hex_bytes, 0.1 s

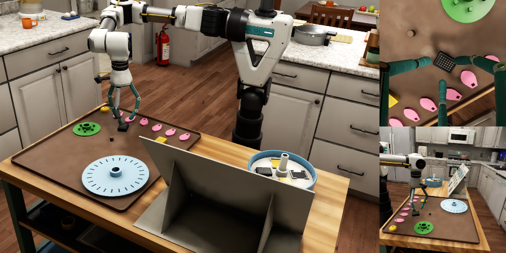R -223 672 1205, 0 100 0, 10 0 99, 47, tips 0 -30 200, 26 15 199, -26 15 200. Base. Camera 728, 3 50 87, 100 -5 0

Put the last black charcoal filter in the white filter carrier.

80A80283C800800800B2D8007CC7FF82581880D7D981B7FF800800800
